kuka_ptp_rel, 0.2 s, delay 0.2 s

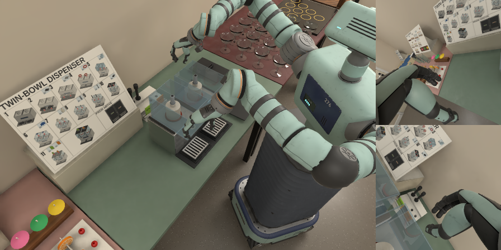R joints 110 95 -94 115 101 -95 112, 494 -386 1116, 3 -1 -100, 79 -61 3, 23, tips 12 21 105, 20 57 105, 5 57 106. L joints 114 43 -77 92 108 -101 109, 542 18 1162, 1 0 -100, -100 -4 -1, 65, tips 13 0 105, 20 -78 106, 6 -78 105. Torso joints 255. Base. Camera 718 477 1807, -18 -60 -78, -96 28 1

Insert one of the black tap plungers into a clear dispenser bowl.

R: PTP_REL {A1 -3.72, A2 -0.50, A3 0.38, A4 -7.34, A5 -1.52, A6 6.58, A7 -9.36}
R: GRIP(23.1)
L: PTP_REL {A1 0.02, A2 0.03, A3 0.00, A4 0.07, A5 0.02, A6 -0.01, A7 0.04}
